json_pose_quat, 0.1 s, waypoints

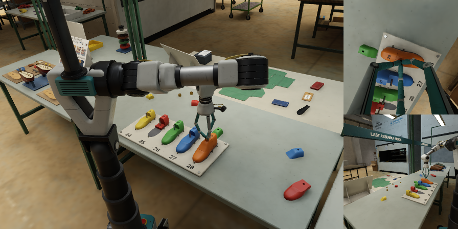R 239 -429 104, 0 -1 -100, -77 64 -1, 3, tips 0 -5 200, 8 5 200, -8 5 200. Base. Camera -789 -514 954, 80 19 -57, 17 -98 -10
{"arm": {"position": [0.239, -0.429, 0.104], "rotation": [0.001, 0.424, -0.906, 0.004], "gripper": 0.003, "thumb": [0.000, -0.005, 0.200], "index": [0.008, 0.005, 0.200], "middle": [-0.008, 0.005, 0.200]}, "base": [0.000, 0.000, 0.000]}

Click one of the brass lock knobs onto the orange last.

{"arm": {"position": [0.239, -0.429, 0.103], "rotation": [0.000, 0.425, -0.905, -0.002], "gripper": 0.001, "thumb": [0.000, -0.002, 0.200], "index": [0.003, 0.002, 0.200]}}
